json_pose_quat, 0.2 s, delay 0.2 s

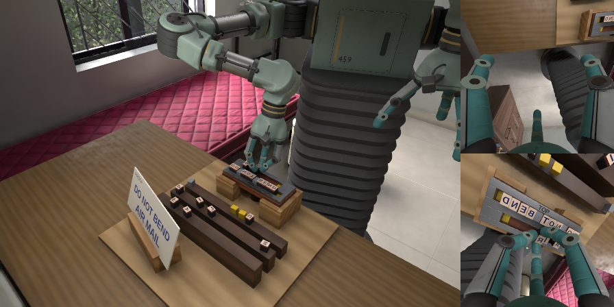R 382 -212 122, 18 -10 -98, -44 -90 2, 11, tips 0 -8 147, 14 6 148, -16 7 149. L 462 110 344, 0 0 -100, 0 -100 0, 142, tips 0 82 147, 71 -41 147, -71 -41 147. Base. Camera 1075 -83 659, -78 -24 -58, -30 95 0
{"right": {"position": [0.382, -0.212, 0.122], "rotation": [0.030, 0.970, -0.222, 0.098], "gripper": 0.011, "thumb": [0.000, -0.008, 0.147], "index": [0.014, 0.006, 0.148], "middle": [-0.016, 0.007, 0.149]}, "left": {"position": [0.462, 0.110, 0.344], "rotation": [0.000, 1.000, 0.001, -0.001], "gripper": 0.142, "thumb": [0.000, 0.082, 0.147], "index": [0.071, -0.041, 0.147], "middle": [-0.071, -0.041, 0.147]}, "base": [0.000, 0.000, 0.000]}

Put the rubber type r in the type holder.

{"right": {"position": [0.377, -0.225, 0.121], "rotation": [0.031, 0.970, -0.222, 0.099], "gripper": 0.000, "thumb": [0.000, -0.008, 0.146], "index": [0.006, 0.005, 0.146], "middle": [-0.009, 0.006, 0.146]}, "left": {"rotation": [-0.001, 1.000, 0.001, -0.002]}}
